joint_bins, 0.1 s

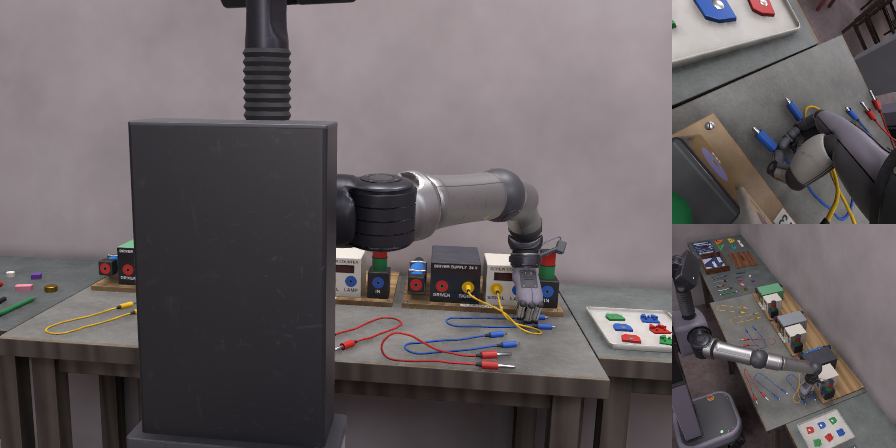R joints 95 44 44 41 122 80 -19, 530 -437 1, 40 5 -92, -91 -12 -40, 0, tips 14 27 91, 17 41 89, 5 36 62, -9 34 55. Torso joints 707. Base. Camera -902 -234 469, 97 14 -19, 14 -99 1

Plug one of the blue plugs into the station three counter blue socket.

128 128 128 128 128 128 128 0 128 129 128 128 126 128 128 128 127 128 128 126 128 128 128 128
